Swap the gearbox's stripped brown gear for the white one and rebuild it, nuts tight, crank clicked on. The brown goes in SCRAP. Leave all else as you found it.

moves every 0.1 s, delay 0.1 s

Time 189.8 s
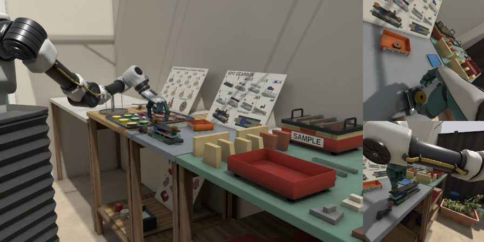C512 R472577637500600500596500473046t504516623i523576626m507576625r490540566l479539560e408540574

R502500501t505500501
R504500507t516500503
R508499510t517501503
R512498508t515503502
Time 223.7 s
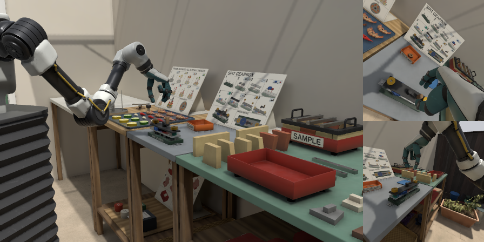C512 R475552617500600500588500548035t515522624i524572626m507572626r490540566l478539559e419554554

done
